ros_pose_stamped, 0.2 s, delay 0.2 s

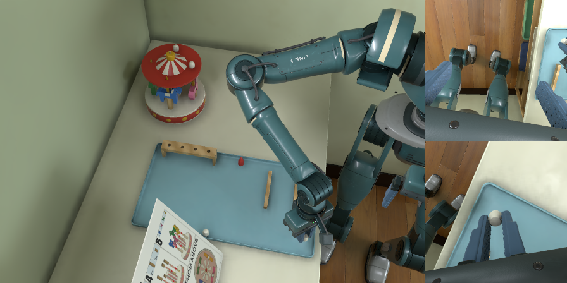R 393 -238 851, 6 8 -100, 79 -61 0, 16. L 349 -47 1060, 0 0 -100, 0 -100 0, 110. Base. Camera 877 -272 1870, -53 -24 -82, -40 91 -1
right_pose: {position: {x: 0.3934, y: -0.2382, z: 0.8506}, orientation: {x: -0.896, y: -0.442, z: -0.044, w: 0.023}}
right_gripper: {position: 0.0162}
left_pose: {position: {x: 0.3492, y: -0.0467, z: 1.0605}, orientation: {x: 1.000, y: 0.000, z: 0.000, w: 0.000}}
left_gripper: {position: 0.1100}
base: {forward: 0.0000, left: 0.0000, turn_left: 0.000}

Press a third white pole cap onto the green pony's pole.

right_pose: {position: {x: 0.3893, y: -0.2470, z: 0.8571}, orientation: {x: -0.904, y: -0.424, z: -0.044, w: 0.022}}
right_gripper: {position: 0.0000}
left_pose: {position: {x: 0.3493, y: -0.0467, z: 1.0605}, orientation: {x: 1.000, y: 0.000, z: 0.000, w: 0.000}}
base: {forward: 0.0000, left: -0.0001, turn_left: 0.000}
